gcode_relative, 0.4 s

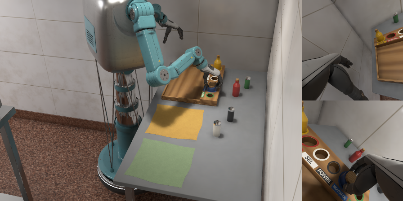R 383 -337 61, 1 0 -100, 82 -57 0, 37, tips 16 19 124, 21 72 126, 4 71 125. L 360 80 167, 1 0 -100, -100 0 -1, 96, tips 15 12 123, 21 -106 124, 4 -106 125. Base. Camera -594 -1765 1147, 33 76 -57, 91 -42 -3

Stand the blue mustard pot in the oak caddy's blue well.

T1 G91 G1 X0.0 Y-0.1 Z-5.1 A0.0 B0.0 C0.0 S22.4
